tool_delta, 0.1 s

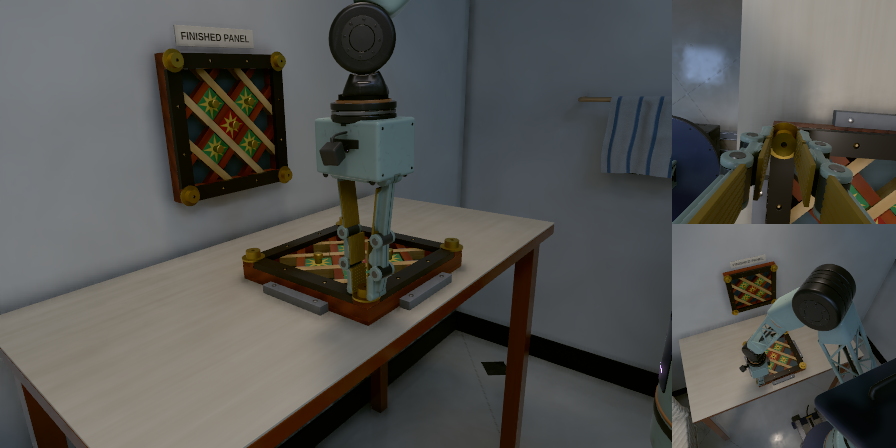R 37 291 661, 0 100 0, -71 0 71, 26. Base. Camera 359, -1 29 96, 100 3 0

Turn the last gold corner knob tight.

R500500500500500502510 B500500500
